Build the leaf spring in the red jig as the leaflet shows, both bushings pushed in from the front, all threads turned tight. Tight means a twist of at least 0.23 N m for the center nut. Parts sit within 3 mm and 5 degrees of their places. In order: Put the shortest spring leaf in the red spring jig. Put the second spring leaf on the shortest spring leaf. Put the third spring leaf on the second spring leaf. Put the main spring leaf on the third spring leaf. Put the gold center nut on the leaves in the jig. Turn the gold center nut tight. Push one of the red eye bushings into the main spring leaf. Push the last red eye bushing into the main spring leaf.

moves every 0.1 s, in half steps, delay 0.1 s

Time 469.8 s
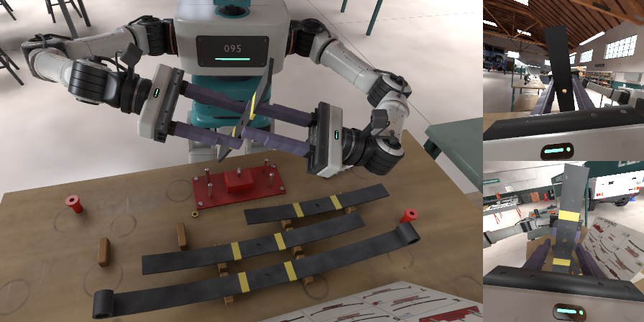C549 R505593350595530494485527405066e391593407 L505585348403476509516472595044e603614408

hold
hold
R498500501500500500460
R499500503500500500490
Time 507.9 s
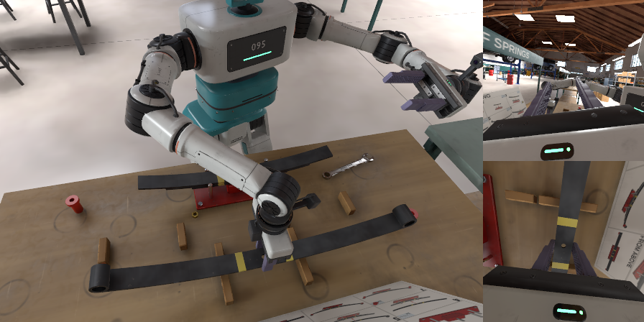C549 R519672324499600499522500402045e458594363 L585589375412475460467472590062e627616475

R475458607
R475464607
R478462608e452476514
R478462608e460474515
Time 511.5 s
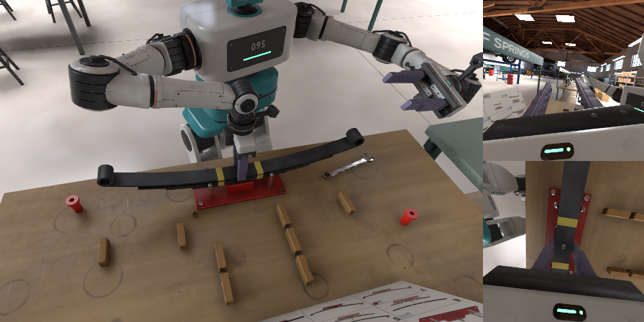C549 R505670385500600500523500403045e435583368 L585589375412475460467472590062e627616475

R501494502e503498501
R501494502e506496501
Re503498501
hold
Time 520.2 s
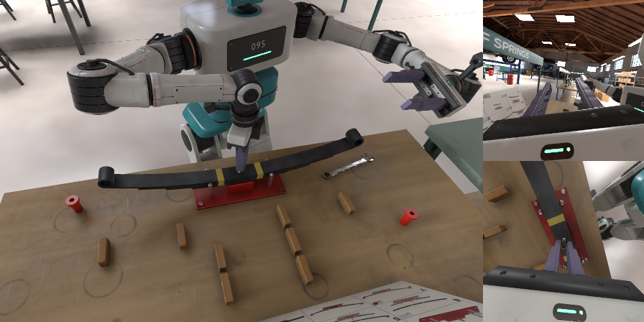C549 R507662384500600500529500596016e434585367 L585589376412475460467472590062e627616475

R500502500
hold
hold
hold
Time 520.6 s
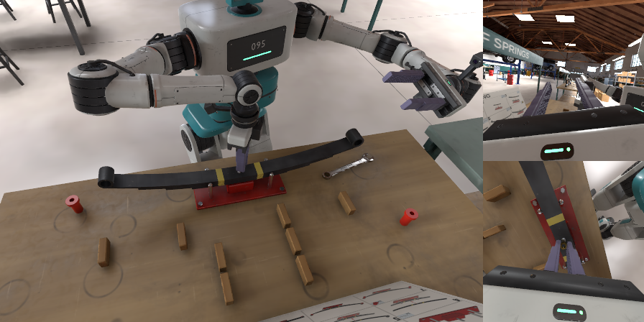C549 R507663385500600500529500596016e434586367 L585589376412475460467472590062e627616475

R497500499
R496504500
R494506501
R491508501
R493508500
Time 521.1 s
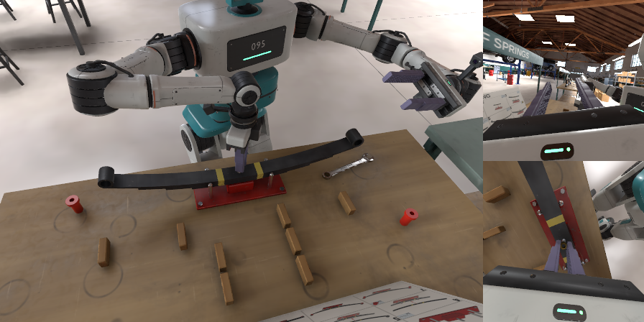C549 R506664385500600500529500596016e433586367 L585589376412475460467472590062e627616475

R497510499
R500510500
R501510502
R500498500
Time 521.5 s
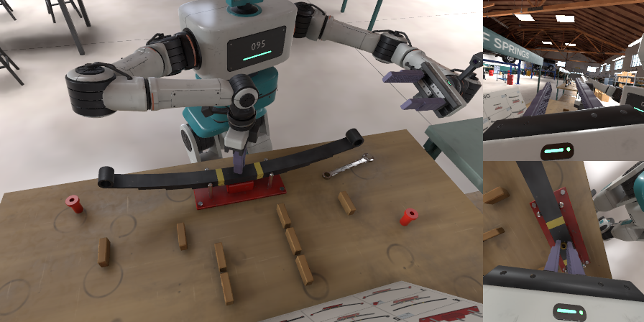C549 R505665385500600500529500596016e433587367 L585589376412475460467472590062e627616475

hold
hold
hold
hold
hold
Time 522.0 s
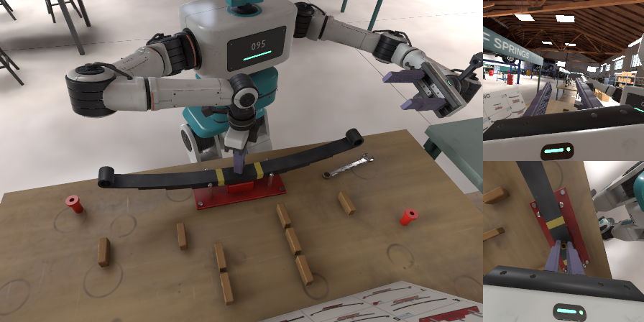C549 R505665385500600500529500596016e433587367 L585589376412475460467472590062e627616475

R500502500
R500504500
R500504500
R500504500
R503504501
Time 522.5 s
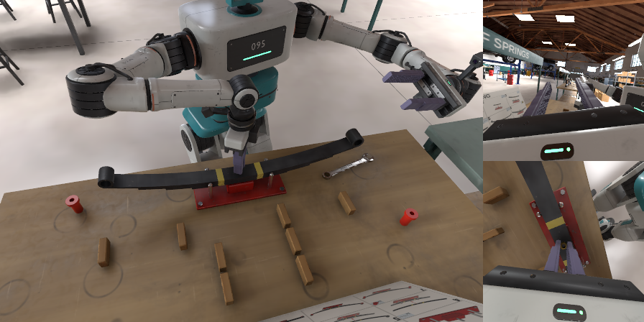C549 R505666385500600500529500596016e433587367 L585589376412475460467472590062e627616475

hold
hold
R503502498
R502502496
R501500497
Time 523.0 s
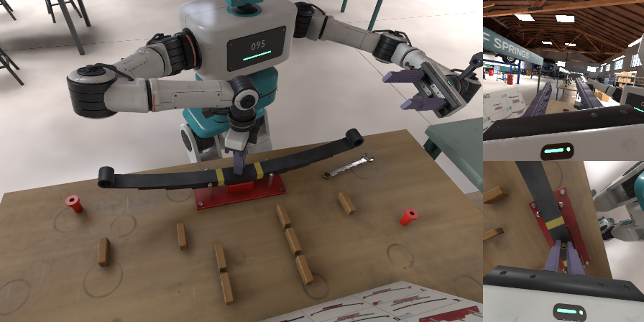C549 R505666385499600500529500596016e433588367 L585589376412475460467472590062e627616475

R500500496
hold
R498502497
hold
R497502499
R498504501
hold
R501502502
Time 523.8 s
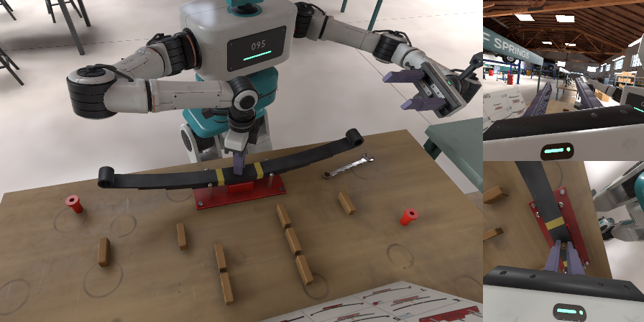C549 R505667385500600500529500596016e433588367 L585589376412475460467472590062e627616475

hold
R500504500
hold
R499504498
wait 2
R502504499500544500500
R502504499500588500500
R502504499500602500500e499488503
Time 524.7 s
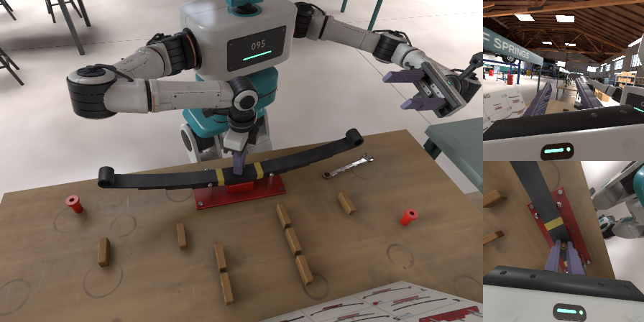C549 R505667385500600500542500591016e433588367 L585589376412475460467472590062e627616475

R502504499500604500500
R503504498498604501500
R503504498498604501500
R503504498500606500500e505486504
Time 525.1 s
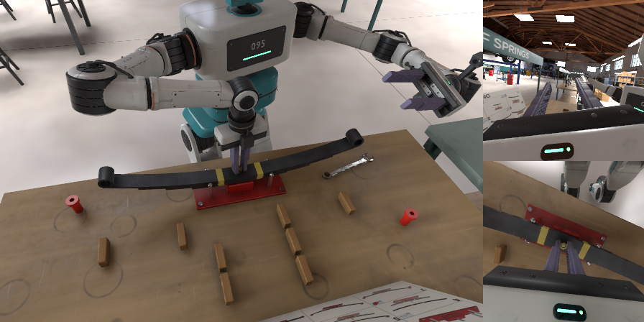C549 R505667385500600500594500535016e433586367 L585589376412475460467472590062e627616475

R505504497499606498500
R505504497498604501500
R505504497498604501500
R504504495497604499500e505486504
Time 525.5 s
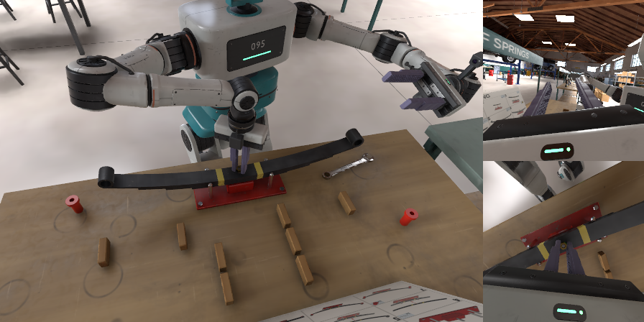C549 R505667385499600500591501458016e434584368 L585589376412475460467472590062e627616475

R504504495499604498500
R504504495499606498500
R504504495497606499500e505488504
R503504493498604501500
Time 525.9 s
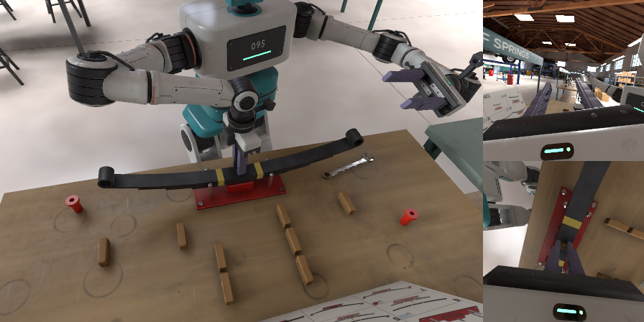C549 R505667385500600501533501406016e434582369 L585588376412475460467472590062e627616475

R503504493498604501500
R503504493497604499500e506482506
R503504493497604499500
R500504493498606501500
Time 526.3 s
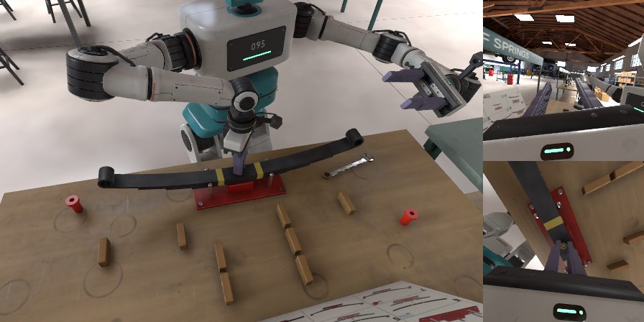C549 R505667385500600501457501410016e434578370 L585588376412475460467472590062e627616475

R500504493498606501500
R500504493498604501500e507480507
R500504493498604501500
R499504494498604501500
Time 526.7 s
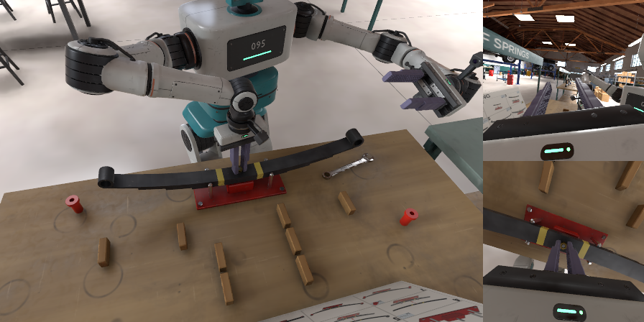C549 R505667385501600501405501468016e435575371 L585588376412475460467472590062e627616475

R500504496498606501500e503500501
R500504496499606503500
R500504496499604503500
R498504497499604503500
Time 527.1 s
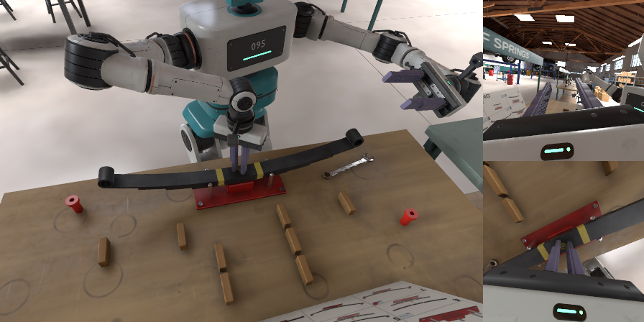C549 R505667385501600501411501545016e435574372 L585589376412475460467472590062e627616475

R498504497499598503500
R499504498499562503500
hold
hold
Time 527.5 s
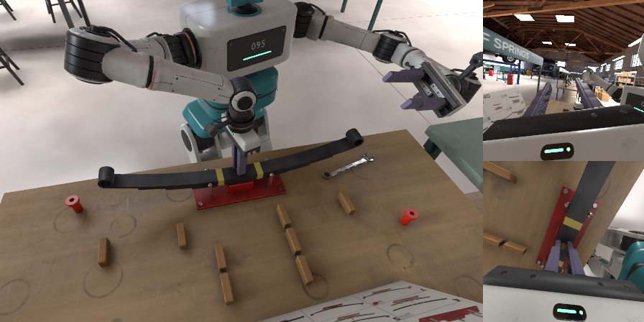C549 R505667385501600500456500590016e436571373 L585589376412475460467472590062e627616475

hold
R500500500500500500500
hold
hold
hold
R500500500500500500512
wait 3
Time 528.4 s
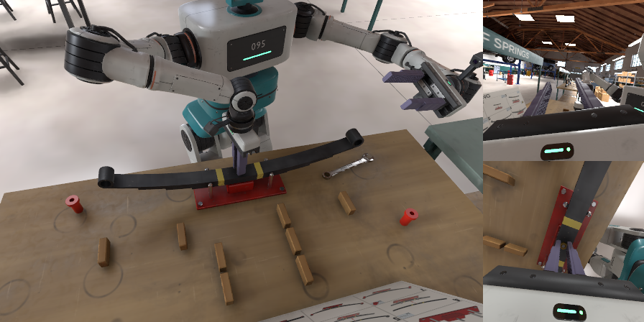C549 R505667385501600500457500590016e436571373 L585589376412475460467472590062e627616475

hold
hold
R499502498500484500500
R499502498500442500500
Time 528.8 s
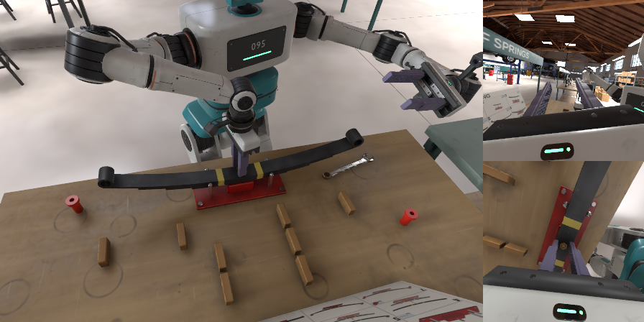C549 R505667385501600500457500590028e436571373 L585589376412475460467472590062e627616475

R501504497500408500500
R501502497500398500500
R499502498500396500500e497512495
R502500499500396500500
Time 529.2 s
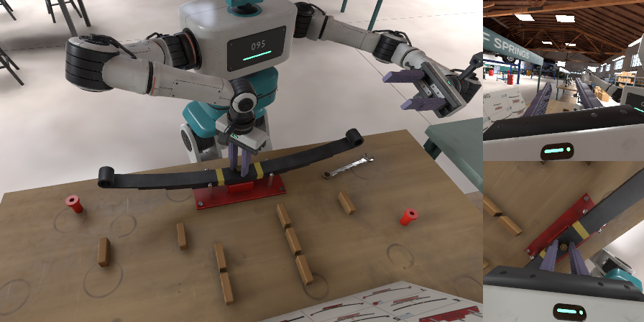C549 R505668384500600501414500551028e435575371 L585589376412475460467472590062e627616475

R502500499500396500500
R502502499499396498500
R500502500500394500500e500510496
R500500500500394500500
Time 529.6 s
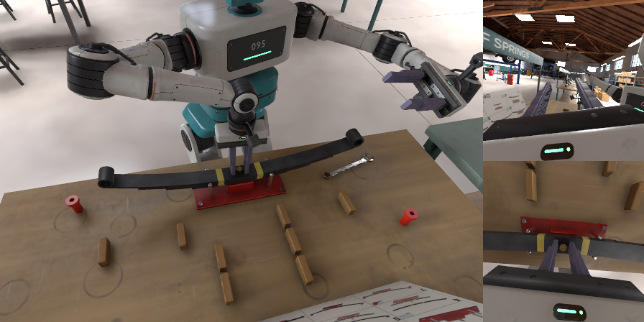C549 R505668384500600500404500474028e434579370 L585589376412475460467472590062e627616475

R502500499502396499500
R500502500502396499500e498512497
R500502500500396500500
R501500502500396500500
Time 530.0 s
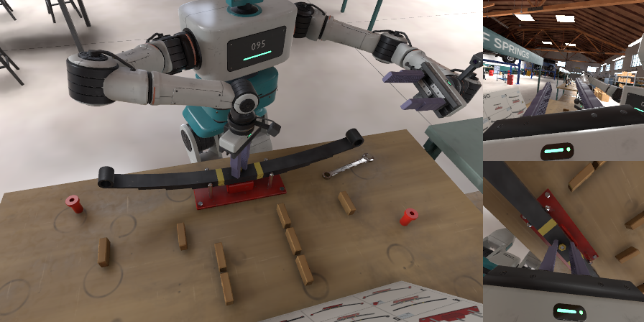C549 R505668384500600501452500412028e434581369 L585589376412475460467472590062e627616475

R501500502500396500500e500512496
R500500500500394500500
R500500500502394499500e496508498
R500502500502396499500
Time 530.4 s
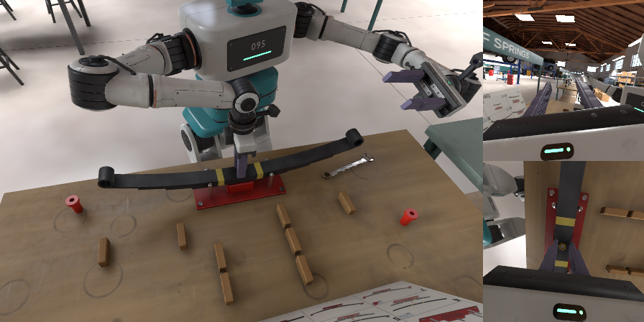C549 R505668384499600500531500405028e434584368 L585589376412475460467472590062e627616475

R498502501500396500500
R498502501500396500500e499508498
R500500500500396500500
R500500500500394500500
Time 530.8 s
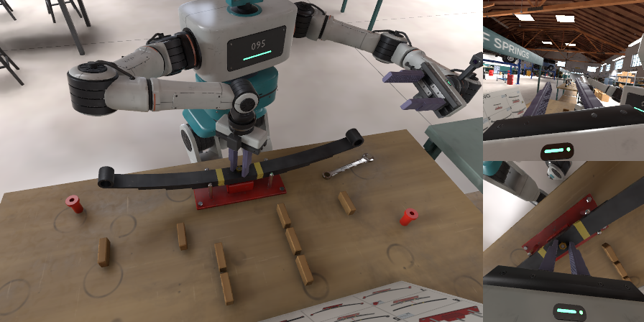C549 R505668384500600500590500456028e434586367 L585589376412475460467472590062e627616475

R500502500500394500500e499508498
R500502500500396500500
R500500500500396500500
R500500500500396500500e499506498
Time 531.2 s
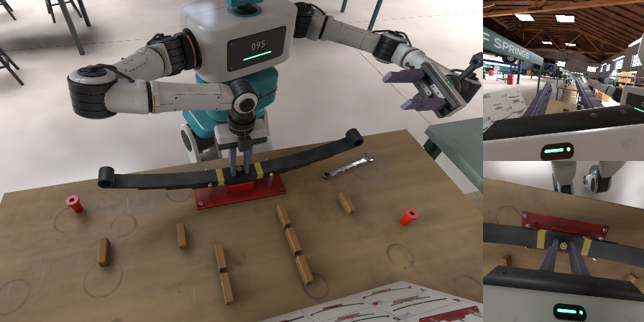C549 R505668384500600499594500534028e433588367 L585589376412475460467472590062e627616475

R500500500500412500500
R500500500500452500500
hold
hold
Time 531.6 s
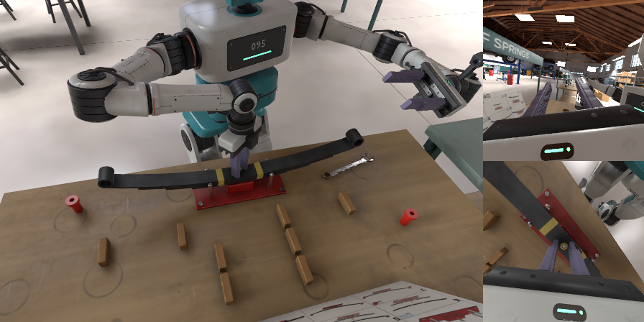C549 R505668384500600500557500582028e433590366 L585589376412475460467472590062e627616475

R500500500500502500472
hold
hold
hold
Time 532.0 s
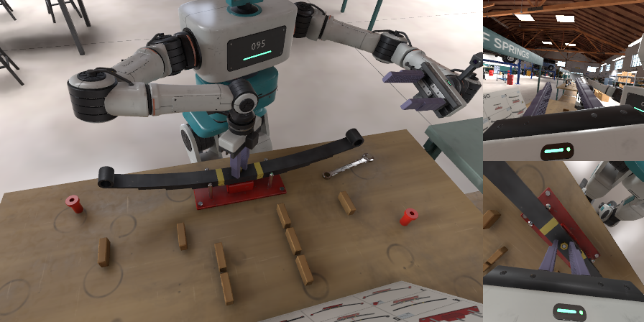C549 R505668384500600500557500582028e433590366 L585589376412475460467472590062e627616475

hold
hold
R499500498500516500500
R499500498498556501500
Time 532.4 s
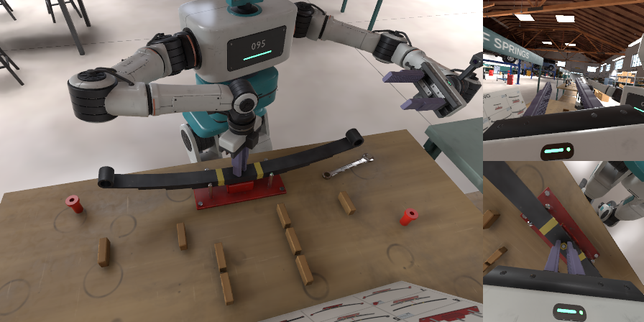C549 R505668385501600500557500582016e433590366 L585589376412475460467472590062e627616475

R499500498499592503500e506488501
R499500498501602502500
R499500498500604500500
R500500500500604500500e505486504
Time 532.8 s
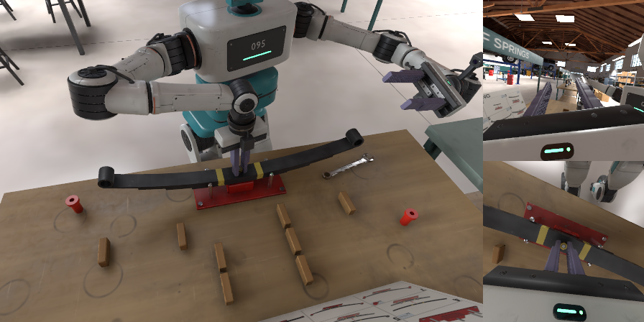C549 R505668384500600500593500536016e433588367 L585589376412475460467472590062e627616475

R502500499500604500500
R502500499500604500500
R502500499500604500500
R502500499500604500500e507488503
